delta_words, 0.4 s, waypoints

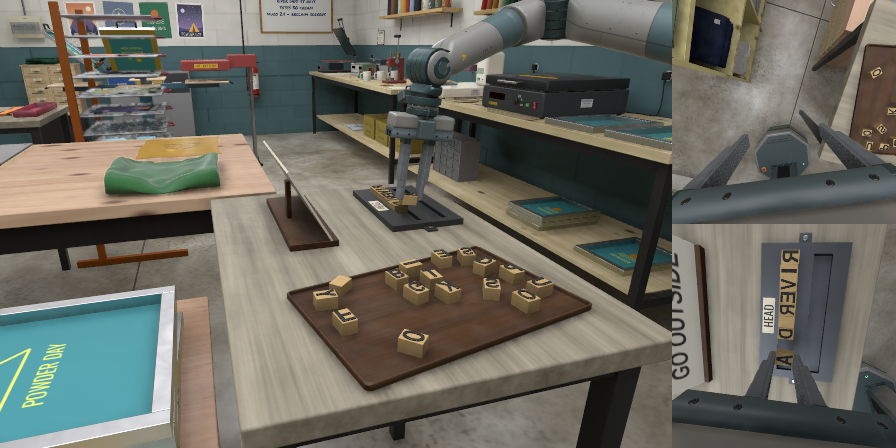R 155 301 976, -11 99 -4, 98 11 19, 31. L 364 142 317, 0 100 0, -64 0 77, 128. Base. Camera 361, 0 35 94, 100 1 0

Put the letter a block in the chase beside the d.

R left 6 down 5 away 12 tipaway 1 ccw 5 tipleft 1 close 30 L near 1 B500500500
